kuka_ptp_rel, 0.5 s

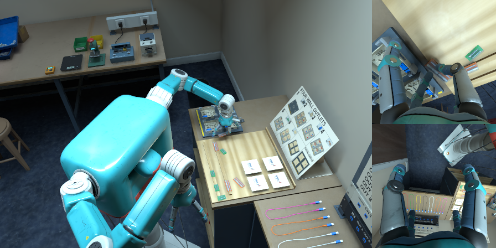R joints 96 53 -49 103 113 -115 -11, 382 -172 1314, 0 0 -100, 0 100 0, 126, tips 0 -73 123, 72 0 123, 0 72 123, -72 0 123. L joints -31 67 10 106 -114 76 -39, 213 587 888, 0 1 -100, 76 -65 0, 11, tips 0 13 122, 78 0 120, 0 -12 122, -80 0 120. Torso joints 567. Base. Camera 682 -598 2170, -38 62 -69, 88 47 -7

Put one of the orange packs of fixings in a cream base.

R: PTP_REL {A1 -0.08, A2 0.03, A3 -0.01, A4 0.07, A5 -0.04, A6 0.05, A7 -0.02}
L: PTP_REL {A1 -2.27, A2 -2.16, A3 9.55, A4 -17.51, A5 4.62, A6 0.59, A7 9.22}
L: GRIP(0.0)
L: SET_ring({ring_x 4.8, ring_y 0.0, ring_z 2.5})
